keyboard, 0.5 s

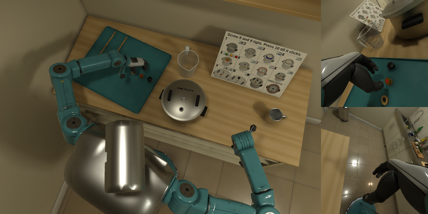R 303 1158 133, -16 95 26, 53 30 -80, 66, tips 15 7 124, 21 88 125, 4 88 125. L -186 1302 641, 0 100 0, -92 0 -40, 35, tips 16 -22 124, 23 -71 125, 6 -72 125. Base. Camera 1395, -5 95 30, 100 5 0

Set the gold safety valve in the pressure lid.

R> x1 L> f53
